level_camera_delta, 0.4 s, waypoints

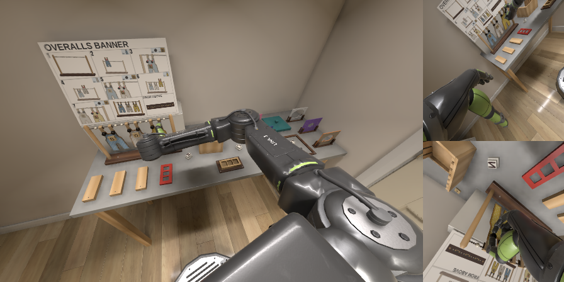R -228 394 495, -25 -13 96, -9 99 11, 4, tips 18 33 106, 19 58 108, 6 45 62, -10 43 56, -22 41 51. L -569 324 -54, 1 100 1, -11 1 -99, 96, tips 15 12 123, 21 -106 124, 4 -106 125, -13 -107 122, -28 -104 102. Base. Head -30 44. Camera 563, 0 69 72, 100 0 0

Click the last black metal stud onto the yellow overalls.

R497500511504500501497t500505498i500493496m500499501r500500500l501499501 L500500500 B500500500
